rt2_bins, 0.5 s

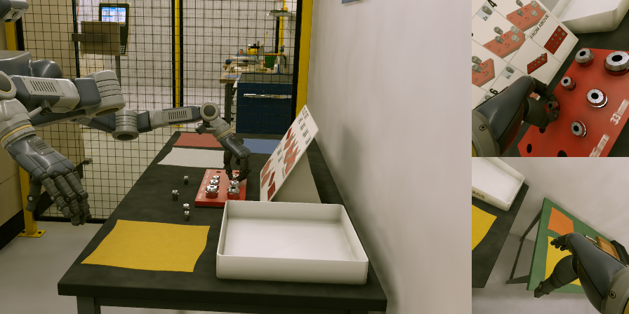R 360 -393 213, 0 0 -100, 96 -28 0, 96, tips 15 -12 123, 21 106 124, 4 106 125, -13 107 122, -28 104 102. L 645 364 42, 0 0 -100, -89 45 0, 17, tips 15 -29 124, 24 -61 126, 7 -61 125, -10 -43 56, -22 -42 51. Base. Camera 721 -1202 554, -5 96 -27, 100 6 2

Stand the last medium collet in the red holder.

0 128 128 128 128 128 128 0 128 128 128 128 128 128 128 128 128 128 128 128 128 128 128 128 128 124 128 128 128 248 128 128 128 128 128 128 128 128 128 128 128 128 128 128 128 128 128 128
